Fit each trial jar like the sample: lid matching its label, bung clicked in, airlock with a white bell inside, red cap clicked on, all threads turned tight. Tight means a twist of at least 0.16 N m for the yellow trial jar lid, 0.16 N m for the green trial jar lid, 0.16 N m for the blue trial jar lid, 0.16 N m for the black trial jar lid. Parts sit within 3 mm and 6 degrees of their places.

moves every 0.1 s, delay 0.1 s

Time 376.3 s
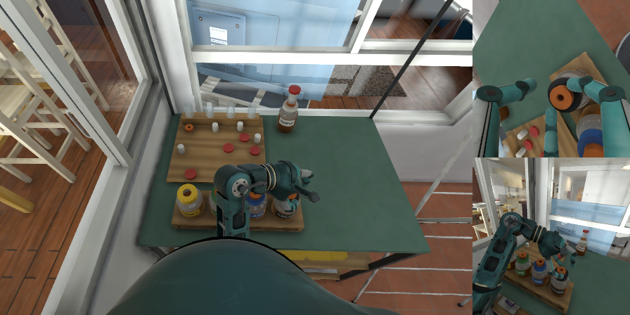C555 R545645327549585519421553470051t500468653i530517653m470517653e503650262 E492555

hold
hold
Rt500506500i496498500m505497500
Rt500512500i491495500m510494500
R499501500t500513500i489494500m511494500
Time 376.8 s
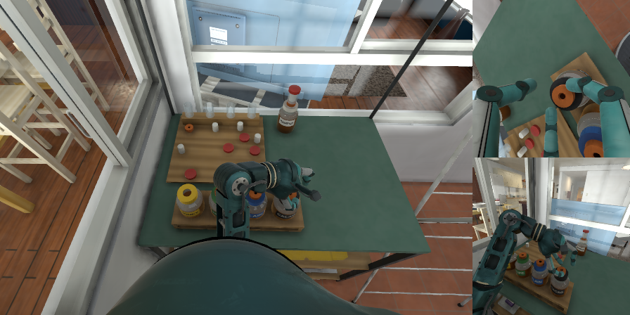C555 R545645327549585519421553470044t500471653i527515653m474515653e503650262 E492555

Rt500508500i489494500m510494500
R499501500t500505500i495497500m505497500
R499501500t500502499i498499499m502499499
R499501500t500506498i494497497m506497497
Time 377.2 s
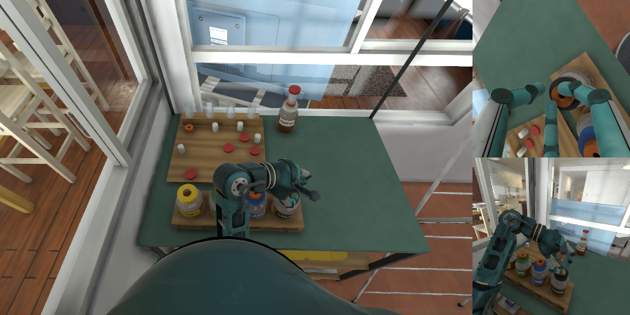C555 R545645327549585519421553470020t500482653i516509653m484509653e503650262 E492555

R499501500t500501500i498499500m502499500
R499501500t500502500i496498499m504498499
R499501499t500504498i494496497m506496497
R499501499t500499501i501500501m499501501
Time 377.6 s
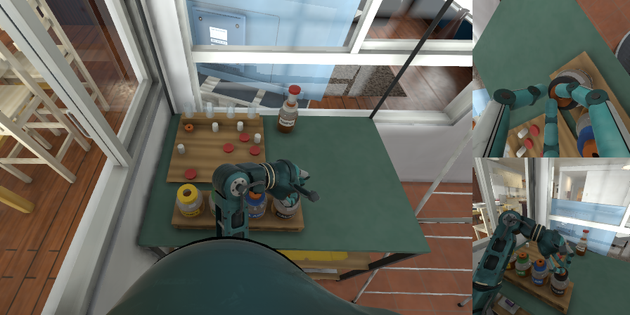C555 R544645327549585519421553470013t500485652i513507652m488507652e503650261 E492555

R499502500t500498501
R499506500i504502502
R500511500
R500515500
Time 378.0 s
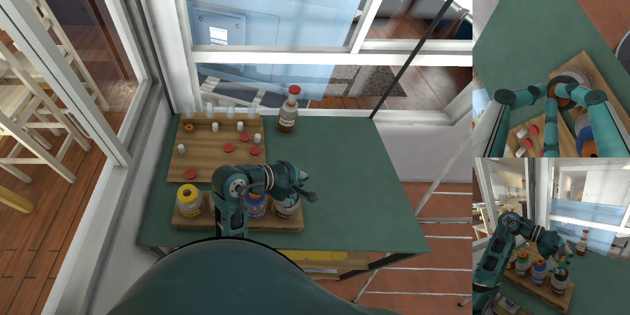C555 R544647327550584519421553470013t500484652i512507651m488507651e503650260 E492555

R500519499i503502502
Ri505503503m494503503
Ri508505505m491505505
R501508501i510506506m490506506
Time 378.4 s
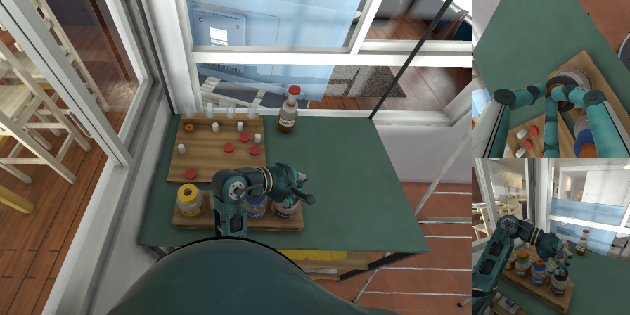C555 R544648327551584521421555471006t500484653i508505648m492505648e503650259 E492555

R501500501i511506507m489507507
R501493501i512507507m487507507
R500489500i512507506m488507506
R500492499i509505504m491505503
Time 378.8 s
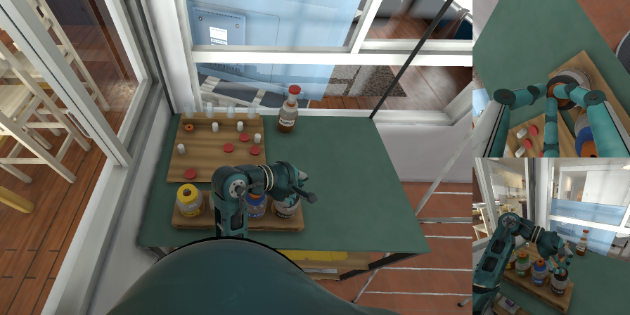C555 R544646326549585519421553470019t500484653i516509654m484509654e503650261 E492555

Ri499499499m500500499
Ri494497497m505497497
Rm506496497
R500499501t500497500i498499498m502499498
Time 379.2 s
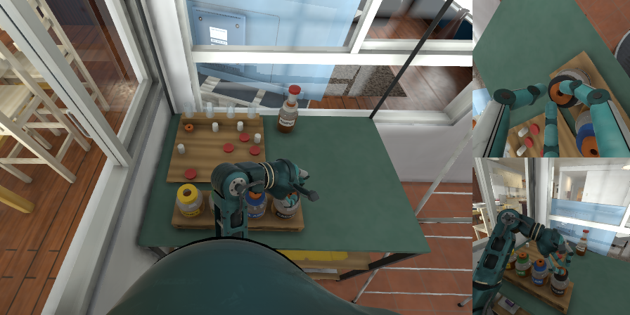C555 R544644326549585519421553470021t500484653i517510654m482510654e503650262 E492555

R500496501t500492500i505503499m495503499
R498492502t500487500i511506500m490506500
R490487511500498499500t500485500i514508500m487508500
R481485522500495499500t500489500
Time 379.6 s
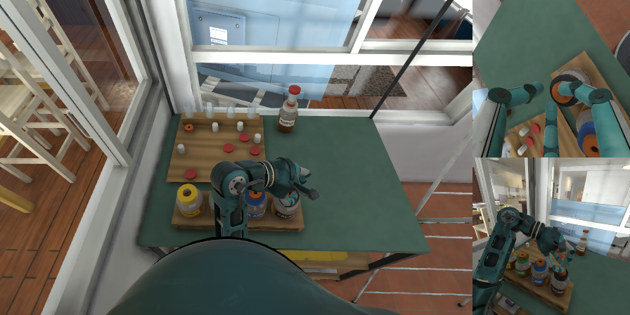C555 R543642327550585519421553469035t500474653i522513653m478513652e502649266 E492555

R473487531500491499500
R468490535501487499500
R466493536501485499500
R467494536501484499500
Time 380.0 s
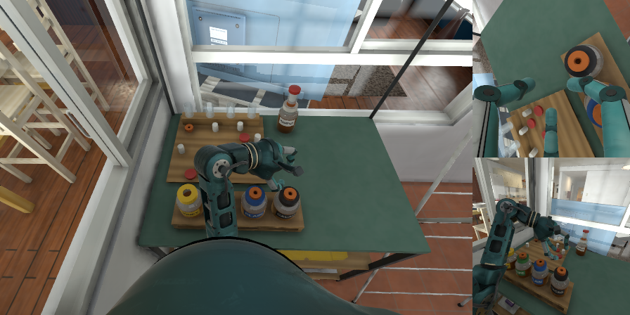C555 R531636341548584527428555458052t500466653i530517653m470517652e498646275 E492555

R467495537501484499500
R467496538502484499500
R467496538502485499500
R467497537502485499500
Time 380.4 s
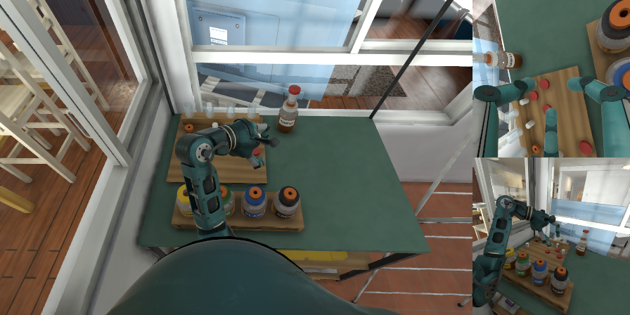C555 R516634358542582539441557443053t500466653i530517653m470517652e493643282 E492555

R467497536502484500500
R467497537502484500500
R467498537502484499500
R467499537502484499500
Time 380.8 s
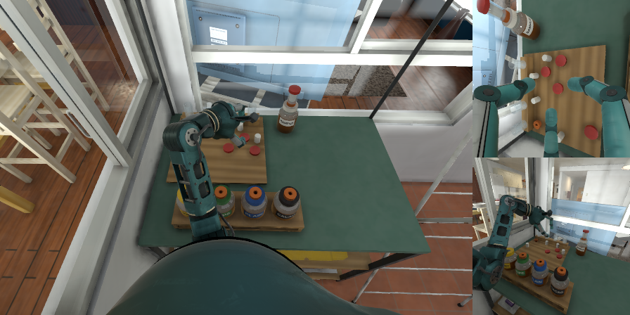C555 R501633375533581549457559432053t500466653i530517653m470517652e489640288 E492555

R467498537502484500500
R468498538502484500500
R468499538503485500500
R468499538503485500500
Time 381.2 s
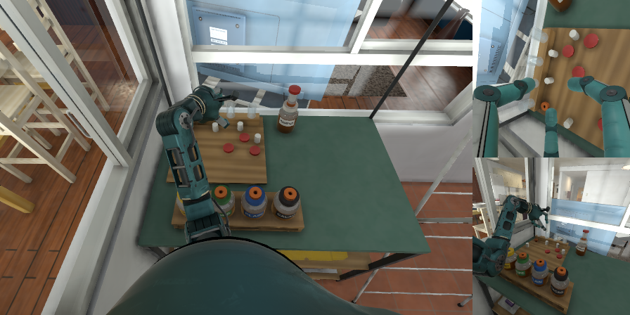C555 R486632392521579557474561425053t500466653i530517653m470517652e486634296 E492555

R468499538502484500500
R469500538502484500500
R469500538503484501500
R469500538503484501500
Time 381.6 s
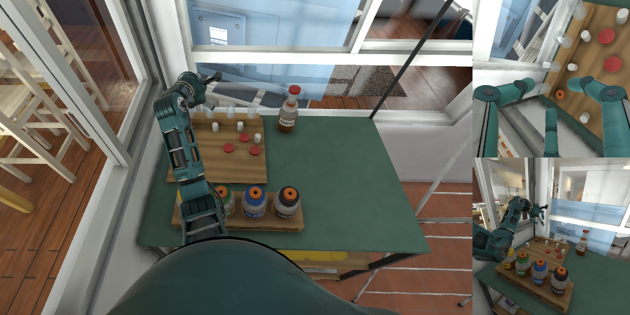C555 R471632409508578563493563423053t500466653i530517653m470517652e484627304 E492555

R469501539502485501500
R471502538502486501500
R478503530502491500500
R486504521
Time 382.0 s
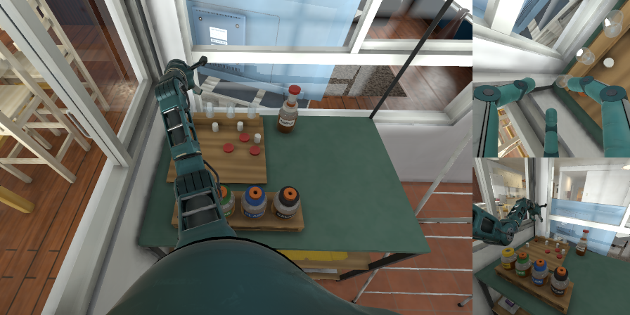C555 R457632425494576565508565424053t500466653i530517653m470517652e481615315 E492555

R493503510
hold
R501500500
hold
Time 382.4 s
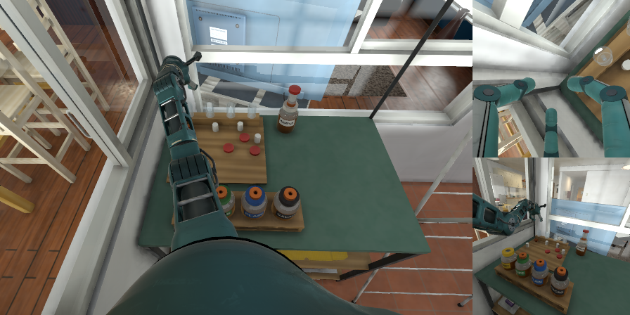C555 R454633429493576565509565425053t500466653i530517653m470517652e480611317 E492555

hold
R500504500e500505500
R500512500e500513500
R500520500e500519500
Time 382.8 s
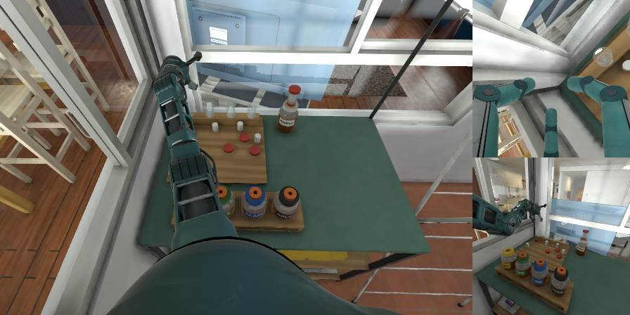C555 R454633429493576565509566425053t500466653i530517653m470517652e480612317 E492555

R500524500e500521500
R500525500e501521499
R500521500e500520500
R500519500e500520500
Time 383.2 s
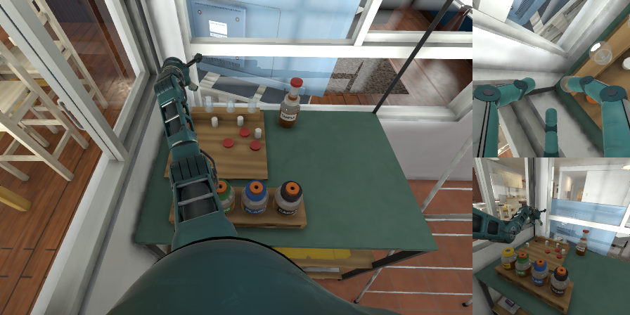C555 R454635429493576565509565425053t500466653i530517653m470517652e480613316 E492555

R500519500e500520500
R500520500e500520500
R500517500e500520500
R500511500e500517501
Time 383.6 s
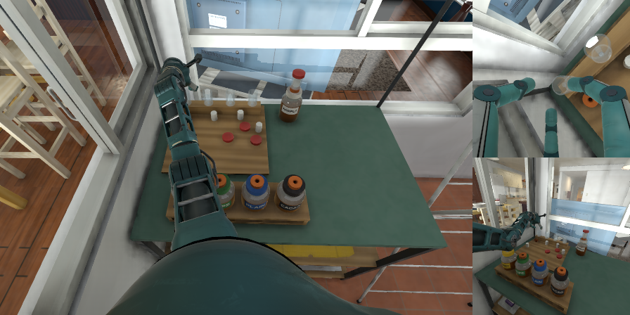C555 R454635429493576565509565425053t500466653i530517653m470517652e480613316 E492555

R500504500
hold
hold
hold
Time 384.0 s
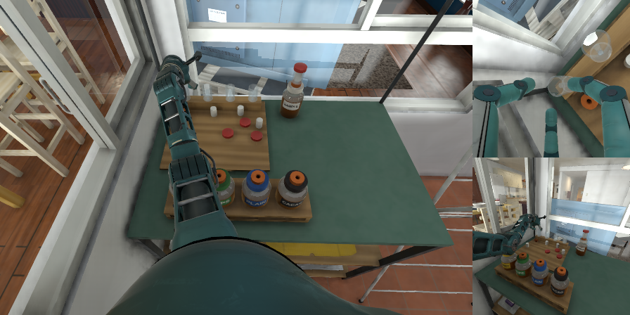C555 R454633429493575565509566425053t500466653i530517653m470517652e480611317 E492555

hold
R499509508500500501500
R499517515
R499517516
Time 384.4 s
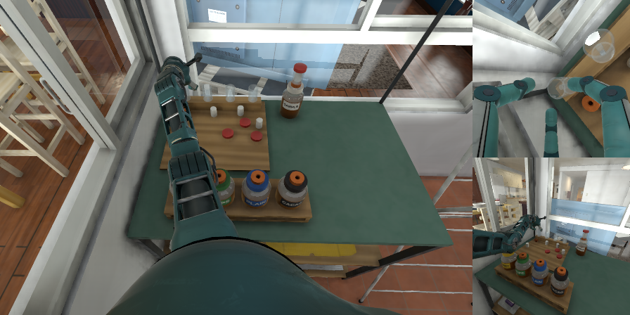C555 R453637433492576565509566425053t500466653i530517653m470517652e480607319 E492555

R499514513
R499508506
R499502501
hold
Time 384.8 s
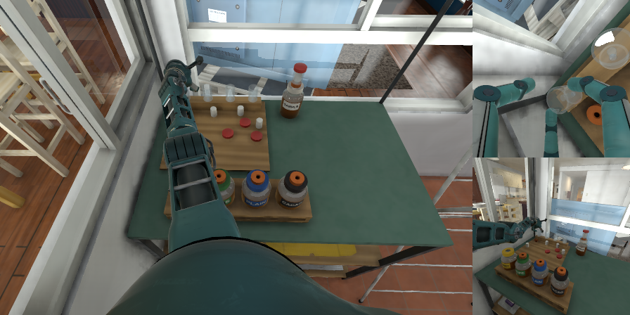C555 R453641436492575565509566425053t500466653i530517653m470517652e479600323 E492555

hold
R500501500t500503500i497498500m502499500
Rt500509500i493496500m507496500
Rt500502500i498499500m502499500
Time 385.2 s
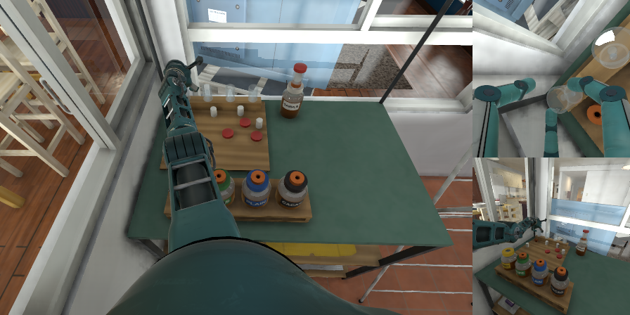C555 R453641436492575565509566425047t500469653i528516653m472516652e479600323 E492555

Rt500505498i494496498m507496498
Rt500504500i499500500m501500500
Rt500503499i497498499m503498499
Rt500504499i493496498m506496498
